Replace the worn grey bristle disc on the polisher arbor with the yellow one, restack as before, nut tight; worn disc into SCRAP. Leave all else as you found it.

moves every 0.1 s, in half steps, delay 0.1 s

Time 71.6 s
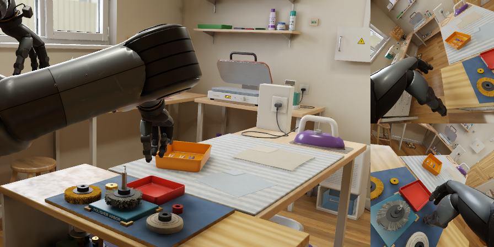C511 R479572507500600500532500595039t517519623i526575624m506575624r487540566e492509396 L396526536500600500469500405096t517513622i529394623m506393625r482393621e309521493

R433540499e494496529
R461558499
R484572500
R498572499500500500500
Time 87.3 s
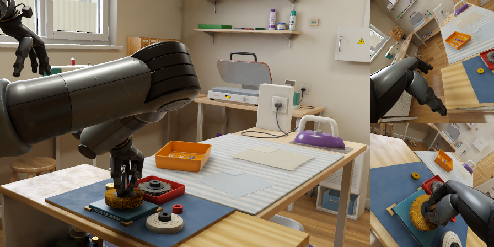C511 R464595507500600500534500594024t516525623i525565624m506566624r486543557e493515406 L396526536500600500469500405096t517513622i529394623m506393625r482393621e309521493

Rt500499500i500502500m500502500
Rt500499500
Rt500498500i500503500m500502500
R500490500t500495500i501506500m500505500r500499503
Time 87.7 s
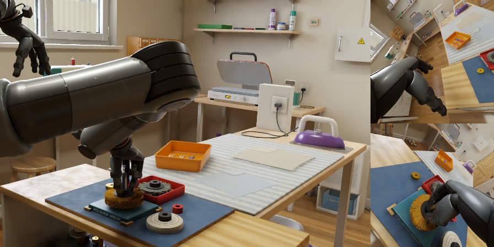C511 R464595507500600500534500594027t516524623i525567624m506568624r486543557e493515406 L396526536500600500469500405096t517513622i529394623m506393625r482393621e309521493

R500476500t500494500i501507500r500499505
R500452500t500497500i500504500r500499505
R498434499t501500500r500499506
R500424500r500499505
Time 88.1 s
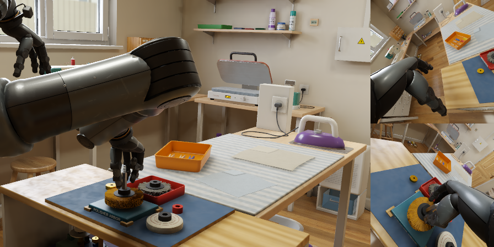C511 R464588507500600500534500594037t516519623i526573624m506573624r487541562e492513404 L396526537500600500469500405096t517513622i529394623m506393625r482393621e309521493

R509424501t500501500e494474480
R538444502r500500502e497484477
R569466502e502494473
R591490501500498500500
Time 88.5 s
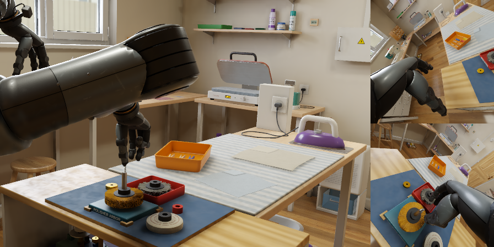C511 R469574507500600500534500594036t517520623i526573624m506573624r487540566e492509399 L395526536500600500469500405096t517513622i529394623m506393625r482393621e309521493

R604506502
R602524501500498500500
R592540502
R567566501
